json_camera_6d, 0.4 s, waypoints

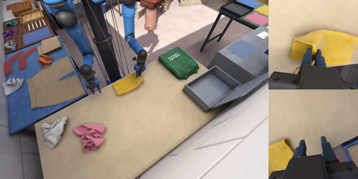R -304 18 976, 10 68 73, -97 22 -7, 41. L 38 -129 1123, -13 69 71, -87 27 -42, 13. Base. Camera 1792, -6 -52 -85
{"right": {"position": [-0.304, 0.018, 0.976], "rotation": [0.204, 0.701, -0.683, -0.974, 0.218, -0.066], "gripper": 0.041}, "left": {"position": [0.038, -0.129, 1.123], "rotation": [0.481, 0.673, -0.562, -0.867, 0.271, -0.418], "gripper": 0.013}, "base": [0.000, 0.000, 0.000]}

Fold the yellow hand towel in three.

{"right": {"position": [-0.303, 0.018, 0.976], "rotation": [0.206, 0.701, -0.683, -0.973, 0.220, -0.068], "gripper": 0.041}, "left": {"position": [0.035, -0.129, 1.114], "rotation": [0.480, 0.675, -0.561, -0.870, 0.285, -0.402], "gripper": 0.008}, "base": [0.001, 0.000, 0.000]}
